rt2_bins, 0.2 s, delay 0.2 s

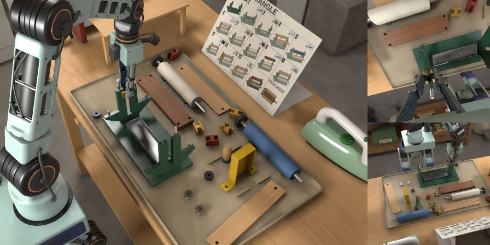R 395 210 169, -12 0 -99, -1 -100 0, 25. Base. Camera -9 -695 1112, 37 55 -75, 83 -56 0

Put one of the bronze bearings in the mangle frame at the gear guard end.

0 128 128 106 128 128 128 255 128 128 128
